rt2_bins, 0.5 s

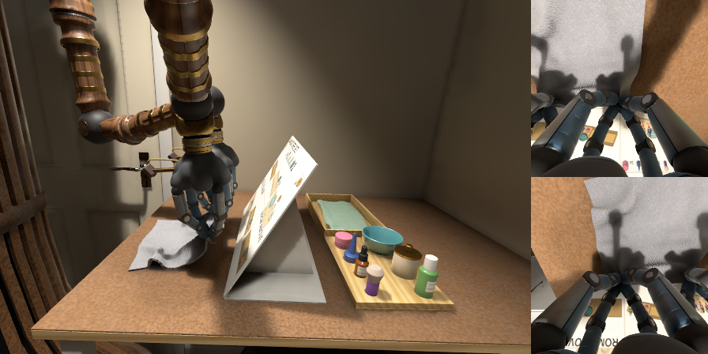R 472 -138 76, 8 -1 -100, 81 58 6, 5, tips 0 -9 178, 14 1 176, -1 16 175, -12 5 178. L 496 5 75, 8 -1 -100, -58 81 -6, 6, tips 0 12 178, 17 0 177, 1 -13 178, -15 0 178. Base. Camera 505 -675 349, 17 95 -27, 99 -17 4

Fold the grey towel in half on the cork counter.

0 137 156 200 122 90 129 255 128 128 128 128 128 128 128 128 128 128 128 128 137 156 201 120 88 129 255 128 128 128 128 128 128 128 128 128 128 128 128 128 128 128
